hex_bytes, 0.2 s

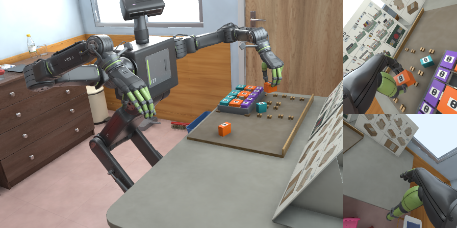R -145 407 964, 0 100 0, 80 0 -60, 96, tips 15 -12 123, 21 106 124, 4 106 125, -13 107 122, -28 104 102. L 394 540 1448, 1 100 1, -45 0 89, 30, tips 15 -24 124, 23 -69 125, 7 -69 125, -9 -41 57, -21 -41 52. Camera 658, -4 41 91, 100 10 0

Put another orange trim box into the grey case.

8008008008008008000008008008008008008008008008008008008008008008009E38E27F9804801BE0D768008008008008008008008008007F47F17F2800800800
